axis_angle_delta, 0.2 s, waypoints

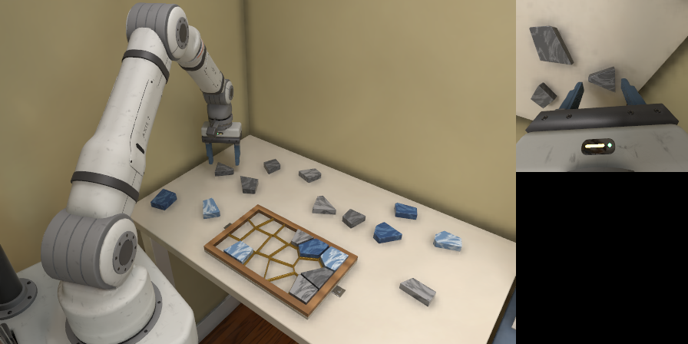R 550 359 46, 0 0 -100, -70 72 0, 70. Camera -22 -525 729, 51 64 -57, 77 -64 -3

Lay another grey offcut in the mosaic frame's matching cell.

position: 0.1 0.0 -0.6; rotation: 0.61 -0.44 -0.65 0.1
